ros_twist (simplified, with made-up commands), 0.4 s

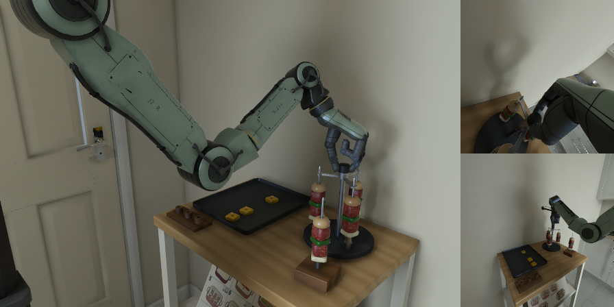R 718 -129 228, 0 0 -100, 51 -86 0, 11, tips 15 34 148, 22 73 150, 9 54 76, -14 52 67. Base. Camera -153 -614 584, 65 69 -32, 73 -69 -1

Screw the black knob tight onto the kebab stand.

twist: {linear: {x: -0.002, y: -0.004, z: -0.002}, angular: {x: 0.00, y: -0.01, z: 0.13}}
gripper: {position: 0.000}
thumb: {thumb_x: 0.000, thumb_y: 0.000, thumb_z: 0.000}
index: {index_x: -0.001, index_y: 0.003, index_z: 0.002}
middle: {middle_x: 0.000, middle_y: 0.000, middle_z: 0.000}
ring: {ring_x: 0.000, ring_y: 0.000, ring_z: 0.000}
cmd_vel: {linear: {x: 0.000, y: 0.000}, angular: {z: 0.000}}
